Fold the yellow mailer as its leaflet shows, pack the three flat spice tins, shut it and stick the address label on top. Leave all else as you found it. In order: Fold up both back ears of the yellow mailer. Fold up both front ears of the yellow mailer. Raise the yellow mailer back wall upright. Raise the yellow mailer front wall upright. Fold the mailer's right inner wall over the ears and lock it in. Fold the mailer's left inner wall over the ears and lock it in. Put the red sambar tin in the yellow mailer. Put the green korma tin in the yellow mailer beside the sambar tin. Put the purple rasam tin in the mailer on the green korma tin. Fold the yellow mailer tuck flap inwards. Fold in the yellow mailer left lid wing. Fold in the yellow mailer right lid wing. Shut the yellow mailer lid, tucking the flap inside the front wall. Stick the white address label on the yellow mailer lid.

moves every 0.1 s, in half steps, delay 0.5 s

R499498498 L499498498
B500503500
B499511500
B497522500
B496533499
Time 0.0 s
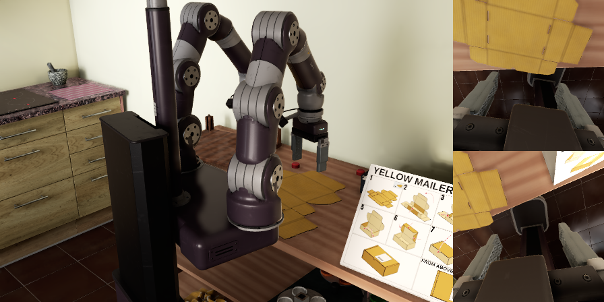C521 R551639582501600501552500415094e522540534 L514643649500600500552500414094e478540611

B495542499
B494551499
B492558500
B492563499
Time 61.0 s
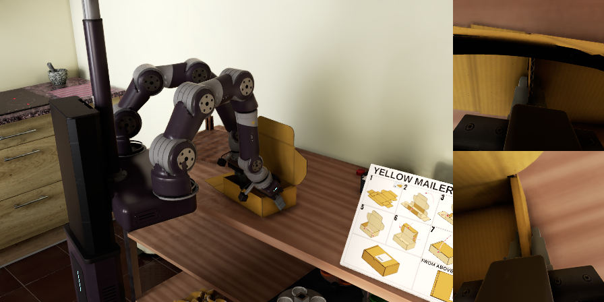C521 R539705649545584530556500417013e502589621 L506709691504600503552500415007e469592679

R502524499501502497508
R502530499
R501532502503502496508
R502534499
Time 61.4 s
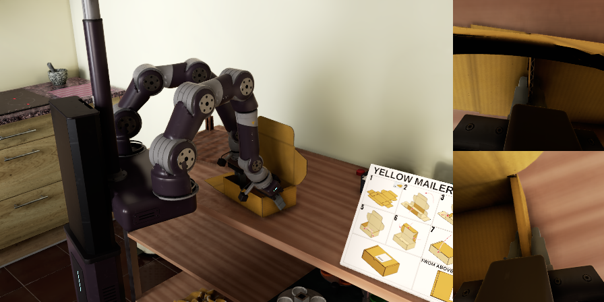C521 R539705649545584530556500417013e502589621 L506709691504600503552500415007e469592679

R502534499
R502534499
hold
hold
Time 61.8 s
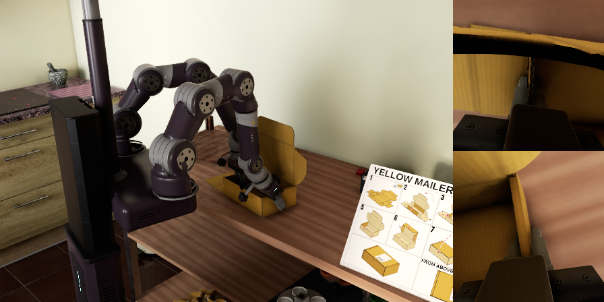C521 R539705649545584530556500417014e502590621 L506709691504600503552500415007e469592679

R503526501502502495490 L502502499500500500540
R503520501 L502502499500500500540
R503518501 L502500499500500500540
L502492499498500501514
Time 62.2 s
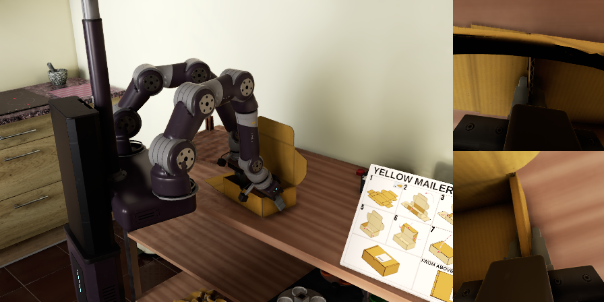C521 R539705649545584530556500417014e502590621 L506709691504600503552500415007e469592679

L498458501496496502500
L497420506497494504500
L491404512496492505500
L485410522496492505500
L465446549
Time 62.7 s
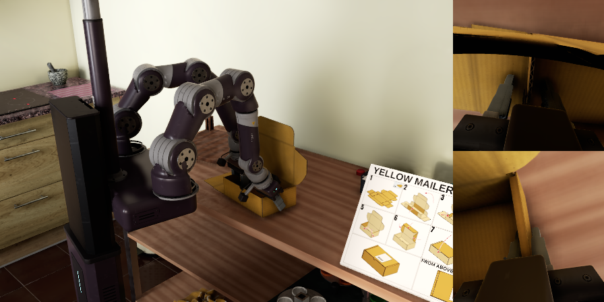C521 R539706649545584530556500417013e502590621 L506709692504600503552501415047e469592679

L448482576499498503500
L438504591
L437508593
L437508593
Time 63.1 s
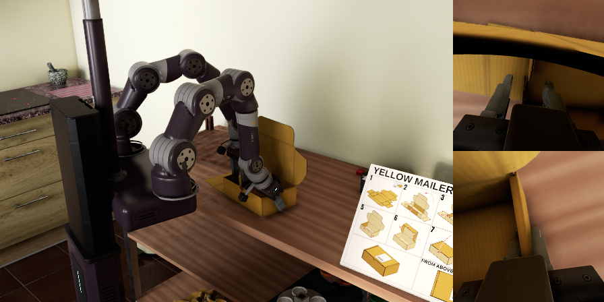C521 R539706649545584530556500417013e502590621 L504693693502600501556499417050e462580679

L437508593
L438514591
L443524583
L459544559
